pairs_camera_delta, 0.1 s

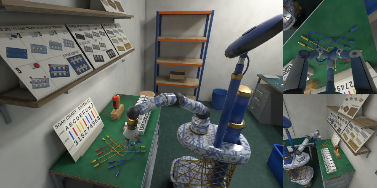R -73 327 945, -10 88 46, -99 -3 -17, 1, tips 0 -9 132, 6 4 129, -7 7 133. Base. Camera 837, 0 -90 -43

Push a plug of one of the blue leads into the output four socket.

position x=+0 y=+1 z=+0 grip=-1 thumb thumb_x=+0 thumb_y=+7 thumb_z=-5 index index_x=-4 index_y=-3 index_z=-3 middle middle_x=+9 middle_y=-8 middle_z=-8
